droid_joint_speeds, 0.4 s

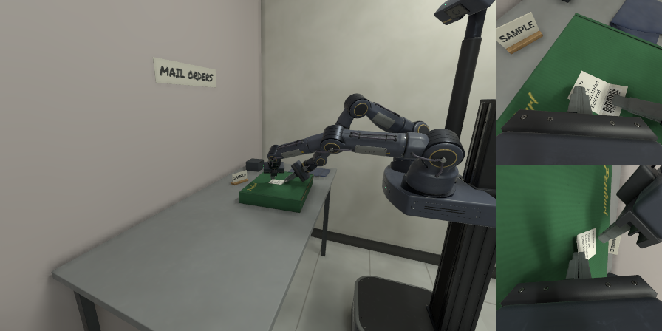R joints -37 77 -39 93 9 -23 -70, 651 -82 87, 78 0 -62, 62 0 78, 0. L joints -4 88 20 28 -4 48 -67, 731 -57 102, 25 -60 -76, -93 -38 0, 0. Torso joints 584. Base. Camera 350 1152 520, 39 -88 -27, -92 -40 -2

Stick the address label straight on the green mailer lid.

[0.00, 0.00, 0.00, 0.00, 0.00, 0.00, 0.00, 1.00, -0.03, 0.06, -0.02, -0.05, -0.01, -0.01, 0.03, 0.96, 0.000, 0.000, 0.000, 0.000]
